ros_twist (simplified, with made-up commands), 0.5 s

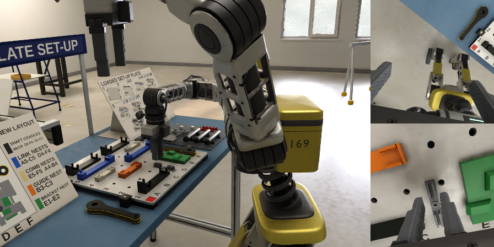R 333 -213 932, 0 0 -100, -44 -90 0, 23. L 334 226 1313, 0 0 -100, 0 -100 0, 110. Base. Camera 150 864 1403, 7 -95 -31, -100 -6 -4

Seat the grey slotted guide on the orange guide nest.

right_twist: {linear: {x: 0.000, y: 0.001, z: -0.052}, angular: {x: 0.00, y: 0.00, z: 0.00}}
right_gripper: {position: 0.023}
left_twist: {linear: {x: 0.000, y: 0.000, z: 0.000}, angular: {x: 0.00, y: 0.00, z: 0.00}}
left_gripper: {position: 0.110}
cmd_vel: {linear: {x: 0.000, y: 0.000}, angular: {z: 0.000}}
